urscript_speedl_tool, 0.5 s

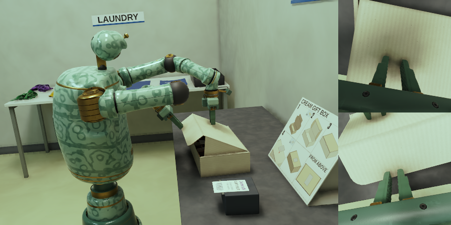R 12 486 1470, 62 79 0, 1 -1 -100, 13. L 167 482 1488, -1 100 0, 2 0 -100, 24. Base. Camera 638, -2 27 96, 100 8 0

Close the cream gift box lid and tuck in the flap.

speedl(in_tool([0.000, -0.030, 0.024, 0.00, 0.00, 0.00]), a=5) # right
rq_move(225) # right
speedl(in_tool([0.000, 0.000, 0.000, 0.00, 0.00, 0.00]), a=5) # left
rq_move(200) # left
set_base([0.000, 0.000, 0.000])
